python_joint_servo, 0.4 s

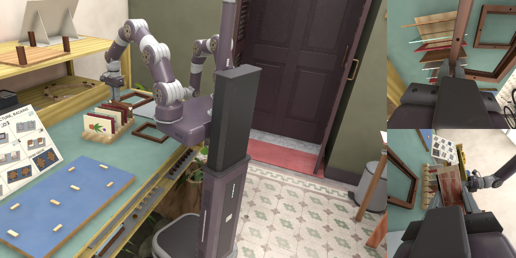R joints 13 22 75 78 -93 -89 -84, 368 -32 182, 18 98 -2, 0 2 100, 50. L joints -3 31 19 84 0 47 -77, 503 169 185, -2 0 -100, -98 -18 2, 15. Torso joints 793. Base. Camera -788 947 786, 60 -65 -46, -71 -70 6
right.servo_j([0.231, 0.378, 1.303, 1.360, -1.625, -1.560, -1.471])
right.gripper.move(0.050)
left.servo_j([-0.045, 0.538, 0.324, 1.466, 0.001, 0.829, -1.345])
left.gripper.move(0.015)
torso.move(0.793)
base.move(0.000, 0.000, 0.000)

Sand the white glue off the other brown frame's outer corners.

right.servo_j([0.278, 0.491, 1.200, 1.226, -1.676, -1.579, -1.347])
right.gripper.move(0.041)
left.servo_j([-0.047, 0.535, 0.325, 1.469, 0.012, 0.827, -1.319])
left.gripper.move(0.000)
